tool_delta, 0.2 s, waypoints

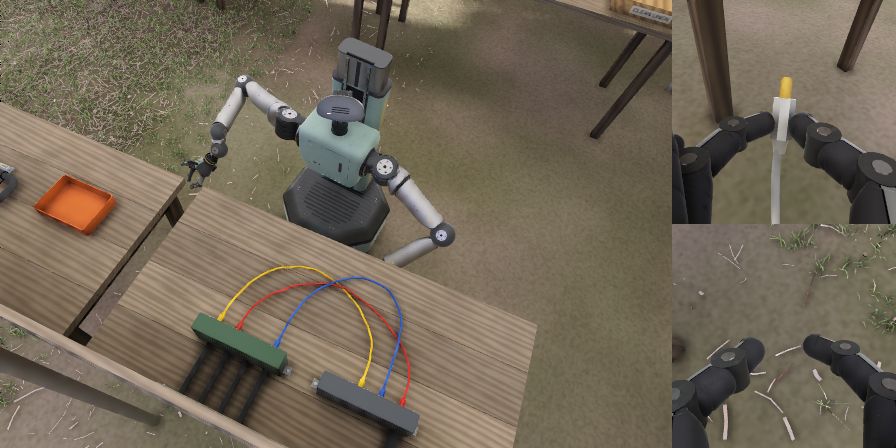R -581 1745 1224, -64 71 -30, -44 -1 90, 25, tips 0 -22 145, 23 102 129, 0 21 147, -23 101 131. L 361 1802 582, 45 29 -85, -87 -5 -48, 8, tips 0 12 145, 23 -83 144, 0 -13 146, -23 -77 145. Base. Camera 2148, 5 86 50, 100 -6 0

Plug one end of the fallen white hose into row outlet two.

R500500500500500500499t500500500i500500500m500500500r500503497 L550476506502507499492t500476487i500495496m500537477r500500500 B500500500
